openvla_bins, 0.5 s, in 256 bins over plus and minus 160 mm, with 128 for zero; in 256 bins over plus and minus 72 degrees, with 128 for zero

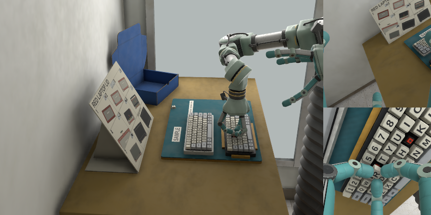R 269 96 1522, 3 90 43, 99 2 -11, 14, tips 0 -14 133, 13 7 133, -14 8 133. L 315 -92 1100, -88 23 42, 28 -47 84, 142, tips 0 82 147, 71 -41 147, -71 -41 147. Camera 802, -2 -90 -43

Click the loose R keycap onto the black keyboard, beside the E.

129 134 132 128 123 127 0 128 128 128 128 128 128 128 128 128 128 128 128 128 128 128 255 128 128 128 128 128 128 128 128 128
